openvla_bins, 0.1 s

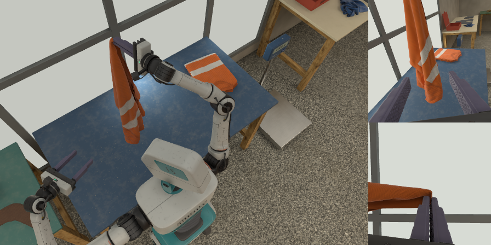R -262 -319 1116, -75 -54 39, 8 -66 -75, 3. L -442 154 1232, 42 -58 70, 89 41 -19, 75. Base. Camera 1684, 3 -49 -87

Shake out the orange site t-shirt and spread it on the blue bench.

128 127 124 136 130 128 1 129 126 127 132 130 126 146 128 128 128
